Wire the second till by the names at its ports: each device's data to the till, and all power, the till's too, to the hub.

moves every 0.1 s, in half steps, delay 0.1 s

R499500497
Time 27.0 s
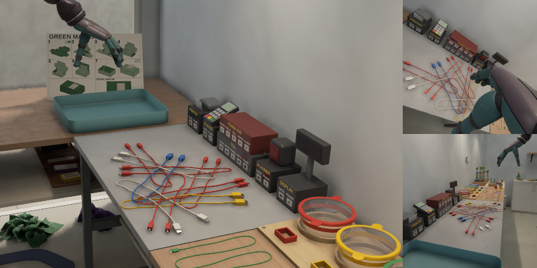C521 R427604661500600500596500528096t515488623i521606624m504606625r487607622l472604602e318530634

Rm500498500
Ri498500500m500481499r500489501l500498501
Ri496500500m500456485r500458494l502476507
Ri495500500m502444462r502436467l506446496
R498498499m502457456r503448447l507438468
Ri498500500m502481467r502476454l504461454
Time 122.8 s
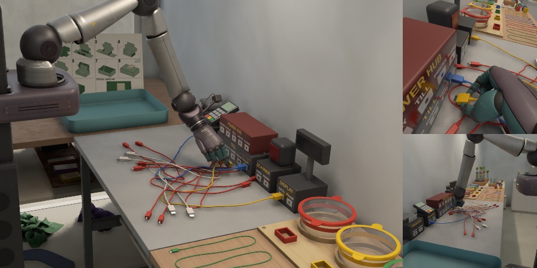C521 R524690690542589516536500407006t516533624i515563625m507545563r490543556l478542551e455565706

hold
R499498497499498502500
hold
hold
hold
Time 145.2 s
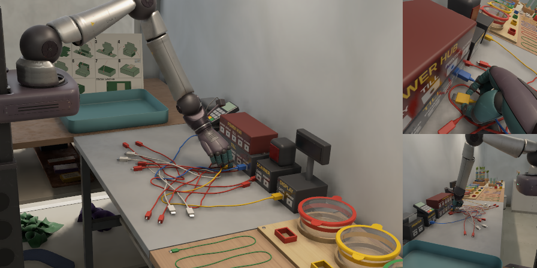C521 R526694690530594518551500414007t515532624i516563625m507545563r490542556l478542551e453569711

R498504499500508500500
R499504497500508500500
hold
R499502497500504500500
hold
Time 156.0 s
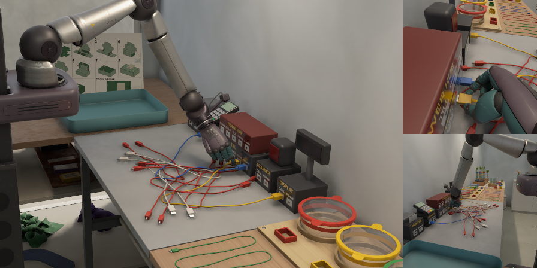C521 R530690693549586517525505403005t509535623i515564625m507545563r490543556l478542551e453569711

R496500494497494503500t500496500i500504500
R487500489493488508500t504492501i500505500m500499505r500498503l501498502
R480500486489484513500t505496501i500499500r500497504l501498503
R477500487489482513500t504499501i500497500m500499505
R478500490489484511500t502501500m500498504r500498503l500498503
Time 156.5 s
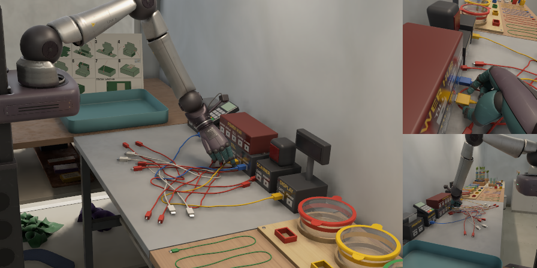C521 R529690691545588517530503405015t511527624i515569625m507544567r490541559l479540553e453568711

Rt501501500m500499503r500500502l500500502
R493498495t502500500m500499503r500500502l500500502
Ri500499500r500500502l500500502
Rt502504501i501495500m499501504r500500504l500500504
Ri500495500
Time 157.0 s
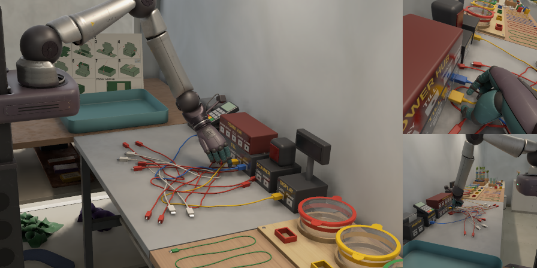C521 R526690690539591516537500407011t514528624i515566626m507543571r490540562l479539556e452567710

Ri500494500
Rt500506500i500494500
Rt500506500i501494500
Rt500506500i501494500
Rt500506500i501494500
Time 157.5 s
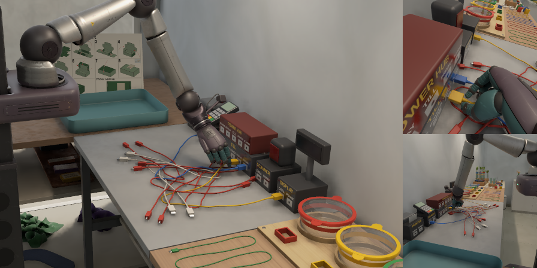C521 R526690690539591516536500407001t515535625i516558626m506544574r490540566l478539560e452567710

Rt500503499
Rt501509497i501492497m500500499l501500499
Rt501514495i502486495m500500497r500500497l501500497
Rt502518494i503484494
Rm500500497r500500497
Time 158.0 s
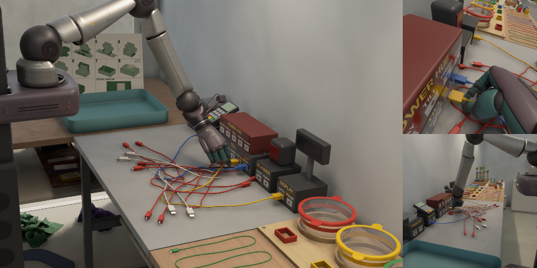C521 R526690690539591516536500407000t515538625i516554626m506544573r490540565l479539559e452567710

Ri503483494m501500497r500500497l501500498
Rm501500497l501500498
Rt501518494i501480492m500500497r500500497l500500498
Rt502520493i501479491m500500497r500500497l500500498
Rt501520493m500500497l500500498
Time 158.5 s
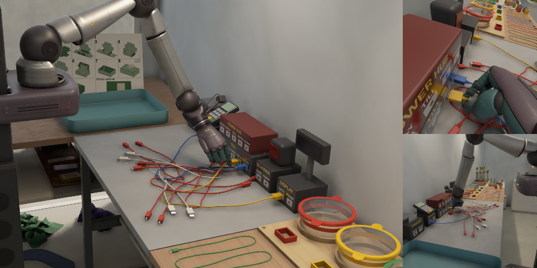C521 R526690690539591515536500407000t516539625i519555627m507544569r490540561l479539555e452567710

Rt502517493i502481492m500500499
Rt502508496i502491496m500500503r500500502l500500502
Rt501497499i500502499m500500506r500500504l500500505
Rt500493500i499506499m500500507
Rt500493500i499507499
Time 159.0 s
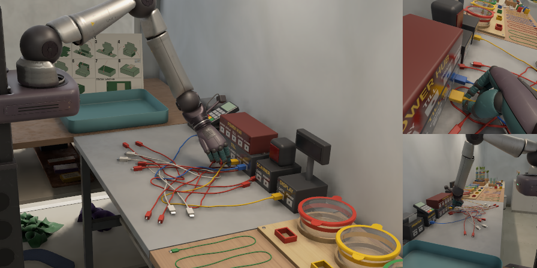C521 R526690690539591516536500407000t515539624i516555626m506544569r491539561l479539555e452567710

Ri499506500r500500502l500500502
Ri500503500r500500502
Rt501500500
R499498497i500499500r500500502
R498494499t500501500
R498492499t500502500r499501501
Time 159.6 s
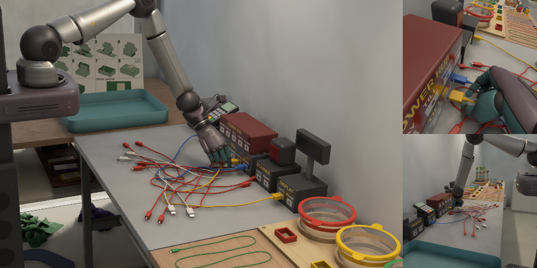C521 R526690690539591516536500407005t515532624i516561625m506544574r491539565l479539559e452567710

Rt501508498i501494498m500499499r499501499l500500499
R499496497t500502500i500498500m500499500r500501500l501500500
Rt500507498i501493498m500500498r500500499l500500499
Rt501511496i502489496m500500497r500500497l501500497
Rt501514495i502487495
